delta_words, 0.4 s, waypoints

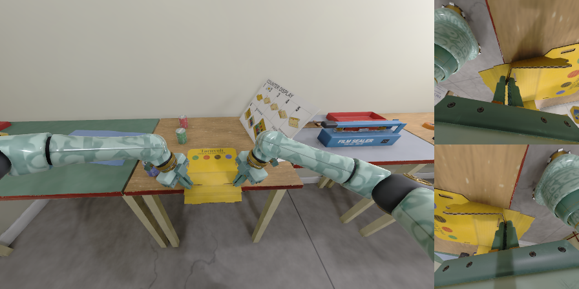R 77 466 336, -41 91 -2, 44 18 -88, 4. L -108 466 326, 41 91 2, 35 -18 92, 7. Base. Camera 1362, 0 64 77, 100 0 0

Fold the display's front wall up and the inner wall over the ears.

R right 2 ccw 1 tipright 1 open 26 L left 1 down 1 tipaway 0 open 23 B500500500
